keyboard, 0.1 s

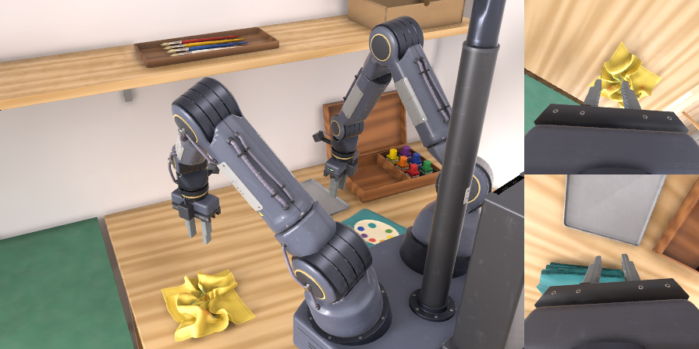R 202 849 1328, -5 99 14, 60 -8 80, 36. L -170 805 1062, 1 100 3, 83 1 -55, 36. Base. Camera 962, -1 51 86, 100 2 0

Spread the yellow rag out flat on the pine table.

R> a23 f1 s17 q4 L> a8 f5 s2 e3
